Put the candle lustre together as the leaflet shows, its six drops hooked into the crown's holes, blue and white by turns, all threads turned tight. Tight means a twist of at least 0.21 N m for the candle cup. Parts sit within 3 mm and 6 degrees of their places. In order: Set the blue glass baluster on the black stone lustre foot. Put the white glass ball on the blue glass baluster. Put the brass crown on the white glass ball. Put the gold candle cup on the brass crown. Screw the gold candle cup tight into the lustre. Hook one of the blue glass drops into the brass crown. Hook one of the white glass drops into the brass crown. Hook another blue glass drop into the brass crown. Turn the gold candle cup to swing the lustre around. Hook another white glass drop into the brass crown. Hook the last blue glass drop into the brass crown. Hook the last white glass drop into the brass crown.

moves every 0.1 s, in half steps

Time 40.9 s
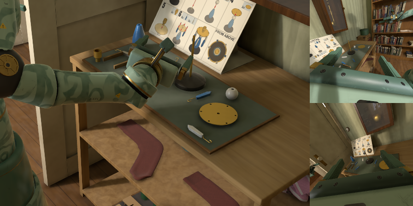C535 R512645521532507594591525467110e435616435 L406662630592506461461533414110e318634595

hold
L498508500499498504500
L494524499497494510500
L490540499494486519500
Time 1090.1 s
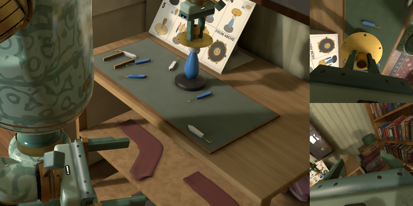C535 R498645409595507531529525408110e376632409 L537689621500600499420499440043e491582642

hold
hold
L500500500500500500460
L500500500500500500460
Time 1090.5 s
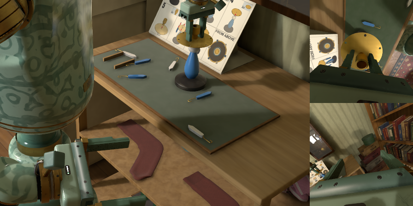C535 R498645409595507531529525408110e376632409 L537689621500600499420499440029e491582643

L500500500500500498471
hold
L500500500500500500500
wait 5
L500502500
hold
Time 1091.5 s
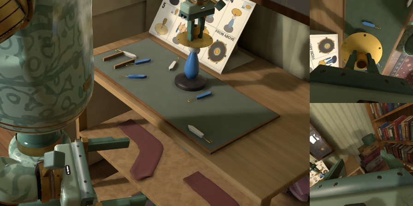C535 R498645409595507531529525408110e376632409 L537689621500600499420499440029e491582643

hold
L498502502500500500515
hold
hold
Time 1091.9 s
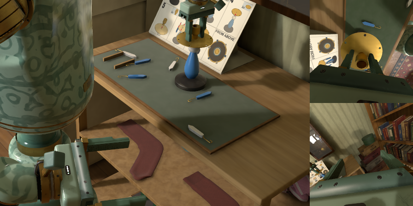C535 R498645409595507531529525408110e376632409 L537689621501600499420500440044e491582643

L500500500
L500500500500500500460
L500500500500500500460
L500500500500500500465
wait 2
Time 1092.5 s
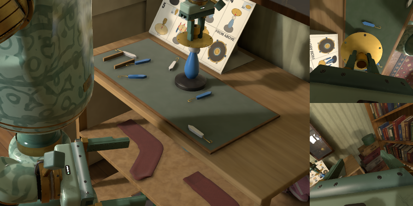C535 R498645409595507531529525408110e376632409 L537689621500600499420500440029e491582643

hold
hold
L500502500
hold
hold
L500502500500500500515
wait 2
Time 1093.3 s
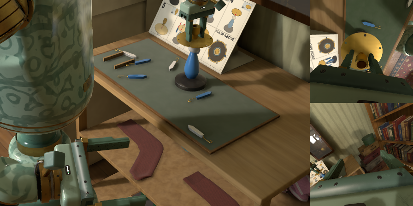C535 R498645409595507531529525408110e376632409 L537689621501600499420500440044e491582643

L498500500
L498500500500500500460
L500500500500500500460
L500500500500500500471
hold
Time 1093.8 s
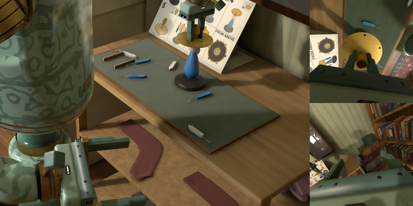C535 R498645409595507531529525408110e376632409 L537689621501600499420500440029e491582643

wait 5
L500502500
hold
hold
L500502500500500500515
hold
hold
hold
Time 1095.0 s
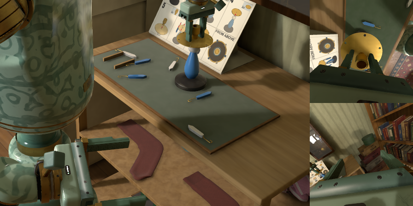C535 R498645409595507531529525408110e376632409 L537689621500600499420500440044e491582643

L498500500500500500460
L498500500500500500460
L500500500500500500471
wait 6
L500502500
hold
hold
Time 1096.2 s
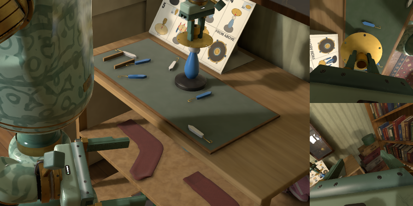C535 R498645409595507531529525408110e376632409 L537689621500600499420500440029e491582643

L500502500500500500515
hold
hold
L498500502
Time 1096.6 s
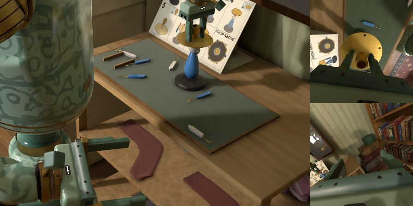C535 R498645409595507531529525408110e376632409 L537689621500600499420500440044e491582642

L498500500500500500460
L500500500500500500460
L500500500500500500471
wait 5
L500502500
hold
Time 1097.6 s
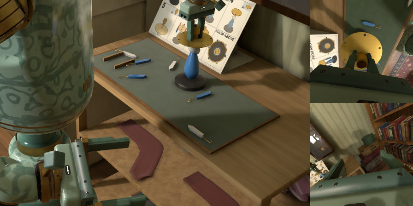C535 R498645409595507531529525408110e376632409 L537689621500600499420500440029e491582643

hold
L500502500500500500515
hold
hold
L500500500
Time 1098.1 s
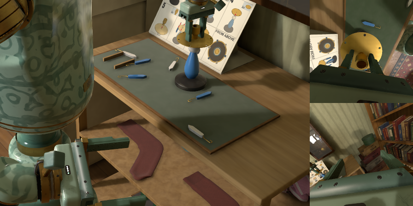C535 R498645409595507531529525408110e376632409 L537689621500600499420500440044e491582642

L500500500500500500460
L500500500500500500460
L500500500500500500470
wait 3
L500502500
hold
hold
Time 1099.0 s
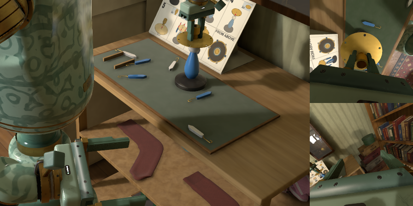C535 R498645409595507531529525408110e376632409 L537689621500600499420500440029e491582642

L500502500500500500515
hold
hold
hold
L498500500500500500460
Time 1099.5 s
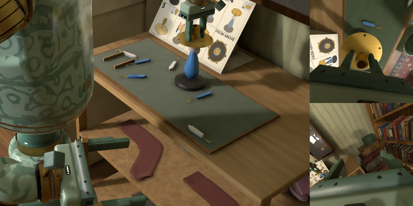C535 R498645409595507531529525408110e376632409 L537689621500600499420500440044e491582642

L498500500500500500460
L500500500500498500464
hold
hold
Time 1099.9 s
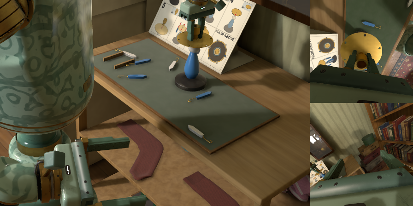C535 R498645409595507531529525408110e376632409 L537689621500600499420500440029e491582642

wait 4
L500502500
hold
hold
L500502500500500500515
hold
hold
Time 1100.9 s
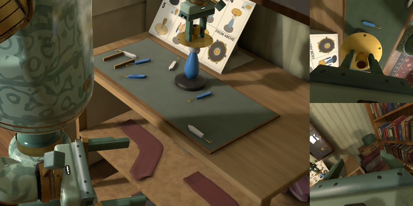C535 R498645409595507531529525408110e376632409 L537689621500600499420500440044e491582642

L498500500
L498500500500500500460
L500500500500500500460
L500500502500500500465
hold
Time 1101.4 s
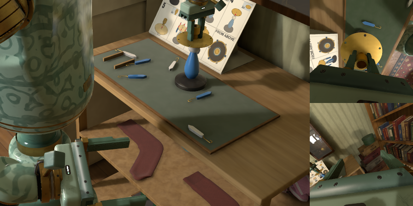C535 R498645409595507531529525408110e376632409 L537689621500600499420500440029e491582642

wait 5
L500502500
hold
hold
L500502500500500500515
hold
hold
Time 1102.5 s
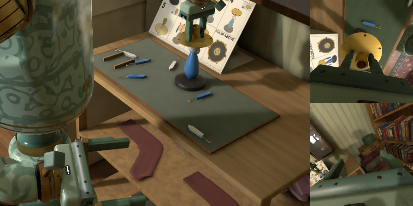C535 R498645409595507531529525408110e376632409 L537689621500600499420500440044e491582642

hold
L500500500500500500460
L500500500498500500460
L500500500498500498465
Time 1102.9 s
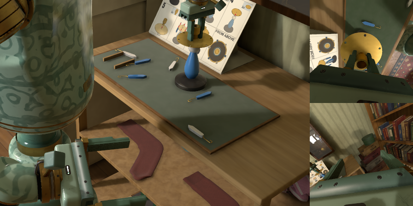C535 R498645409595507531529525408110e376632409 L537689621500600499420499440029e491582642

hold
L500500500500500500500
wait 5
L498502500
hold
hold
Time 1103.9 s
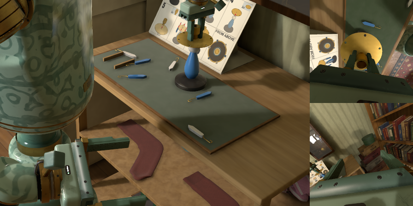C535 R498645409595507531529525408110e376632409 L537689621500600499420500440029e491582642

L500502500500500500515
hold
hold
L498500502
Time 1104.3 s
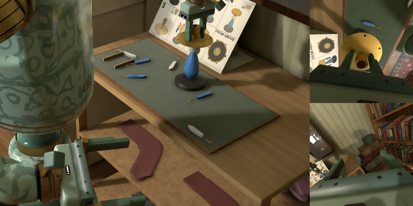C535 R498645409595507531529525408110e376632409 L537689621500600499420500440044e491582642

L498500502500500500460
L500500500500500500460
L500500500500500500471
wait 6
L500502500
hold
hold
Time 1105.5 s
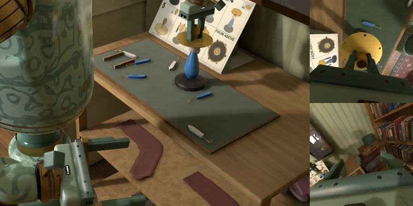C535 R498645409595507531529525408110e376632409 L537689621500600499420500440029e491582642

L500502500500500500515
hold
L500500500
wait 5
L500500500500500500460
L500500500500500500460
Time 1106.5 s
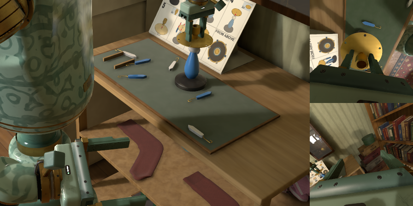C535 R498645409595507531529525408110e376632409 L537689621500600499420500440044e491582642

L500500500500500500460
hold
hold
L500500500500500500471
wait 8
L500502500
hold
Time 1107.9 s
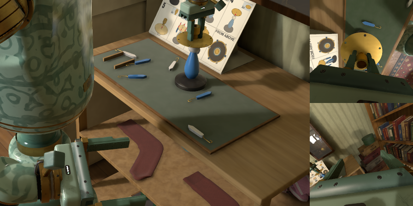C535 R498645409595507531529525408110e376632409 L537689621500600499420500440029e491582642

hold
L500502500500500500515
hold
hold
hold
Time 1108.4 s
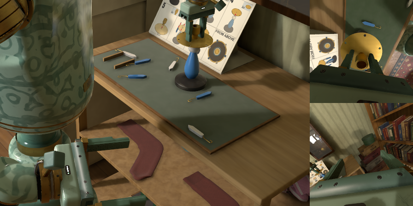C535 R498645409595507531529525408110e376632409 L537689621500600499420500440044e491582642

L498500500500500500460
L498500500500500500460
L500500500500500500465
hold
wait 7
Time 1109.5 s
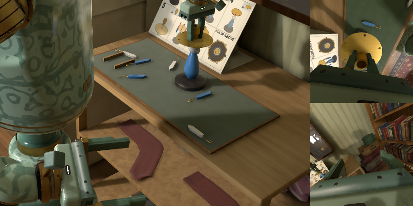C535 R498645409595507531529525408110e376632409 L537689621500600499420500440029e491582642

L500502500500500500515
L500500500
hold
hold
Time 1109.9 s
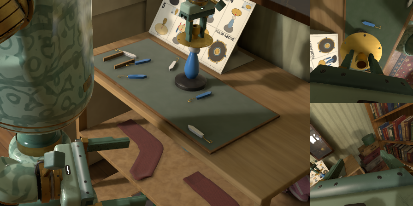C535 R498645409595507531529525408110e376632409 L537689621500600499420500440044e492582642

L500500500500500498460
L500500500500500498460
L498500500498500500460
L500500502500500500490
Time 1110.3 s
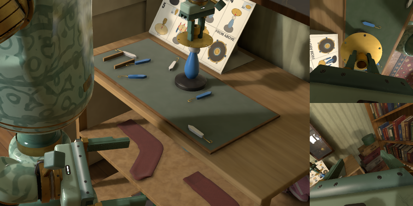C535 R498645409595507531529525408110e376632409 L537689621500600499420500440029e491582642

L498500500500500500490
L498500500500500500490
hold
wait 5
L500502500
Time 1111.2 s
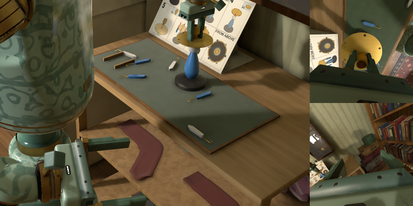C535 R498645409595507531529525408110e376632409 L537689621501600499420500440029e491582642

hold
hold
hold
L498502502500500500515
hold
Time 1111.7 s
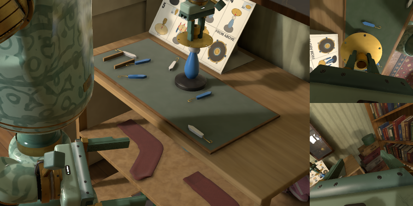C535 R498645409595507531529525408110e376632409 L537689621500600499420500440037e491582642

L500500500
L500500500
L500500500500500500460
L500500500500500500460
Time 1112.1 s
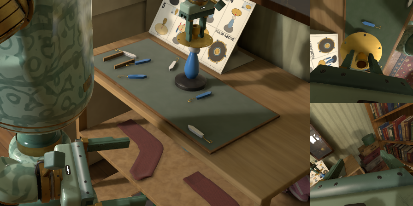C535 R498645409595507531529525408110e376632409 L537689621500600499420500440030e491582642

L500500500500500500460
L500500500500500500490
L500500500500500500490
L500500500500500500490
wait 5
L500502500
hold
hold
L500502500500500500515
hold
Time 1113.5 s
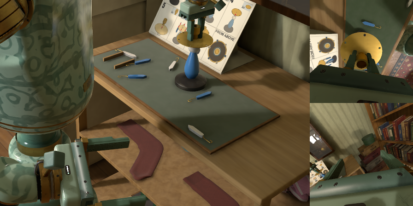C535 R498645409595507531529525408110e376632409 L537689621500600499420500440031e491582642

L500500500
hold
hold
L500500500500500500460
L500500500500500500460
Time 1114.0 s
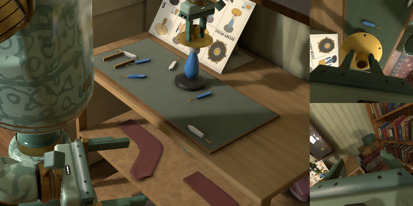C535 R498645409595507531529525408110e376632409 L537689621500600499420500440039e491582642

L500500500500500500461
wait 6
L500502500
hold
hold
L500502500500500500515
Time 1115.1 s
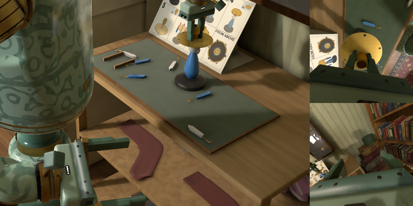C535 R498645409595507531529525408110e376632409 L537689621500600499420500440030e491582642

hold
L498500500
hold
hold
hold
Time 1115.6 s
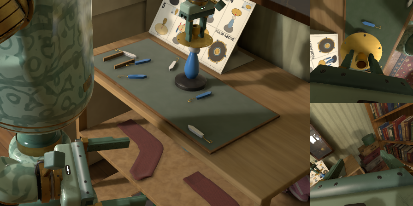C535 R498645409595507531529525408110e376632409 L537689621500600499420500440044e491582642

L500500500500500500460
L500500500500500500460
L500500500500500500461
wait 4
L500502500
hold
hold
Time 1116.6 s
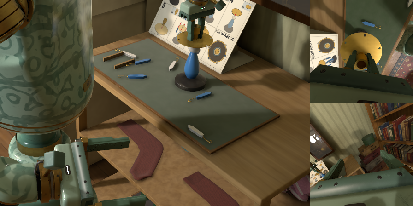C535 R498645409595507531529525408110e376632409 L537689621500600499420500440029e492582642

hold
L500502500500500500515
hold
L498500500
hold
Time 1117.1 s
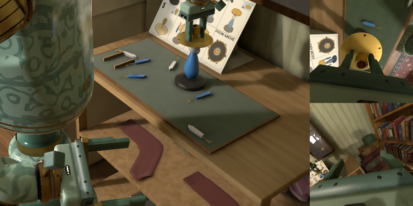C535 R498645409595507531529525408110e376632409 L537689621500600499420500440044e492582642

L500500500500500500460
L500500500500500500460
L500500500500500500471
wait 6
L500502500
hold
hold
hold
